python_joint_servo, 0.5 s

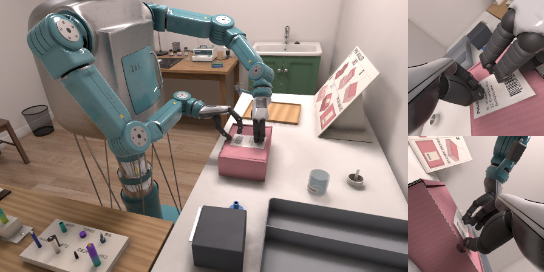R joints 30 4 -79 94 -52 -94 64, 441 -2 102, 60 -36 -72, 79 13 60, 27, tips 14 23 124, 21 65 125, 4 65 125. L joints 84 16 -110 66 -54 31 126, 521 -7 91, 2 -9 -100, -17 98 -10, 0, tips 15 -46 123, 21 -53 126, 4 -50 125. Torso joints 378. Base. Camera 576 -777 553, -26 82 -50, 96 27 -6
right.servo_j([0.520, 0.073, -1.385, 1.648, -0.910, -1.633, 1.120])
right.gripper.move(0.027)
right.move_thumb(0.014, 0.023, 0.124)
right.move_index(0.021, 0.065, 0.125)
right.move_middle(0.004, 0.065, 0.125)
left.servo_j([1.458, 0.282, -1.914, 1.159, -0.945, 0.548, 2.200])
left.gripper.move(0.000)
left.move_thumb(0.015, -0.046, 0.123)
left.move_index(0.021, -0.053, 0.126)
left.move_middle(0.004, -0.050, 0.125)
torso.move(0.378)
base.move(0.000, 0.000, 0.000)

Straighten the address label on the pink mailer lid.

right.servo_j([0.500, 0.076, -1.397, 1.679, -0.930, -1.658, 1.107])
right.gripper.move(0.022)
right.move_thumb(0.014, 0.027, 0.125)
left.servo_j([1.438, 0.275, -1.910, 1.137, -0.943, 0.554, 2.181])
left.move_thumb(0.016, -0.053, 0.121)
left.move_index(0.020, -0.046, 0.123)
left.move_middle(0.004, -0.047, 0.123)
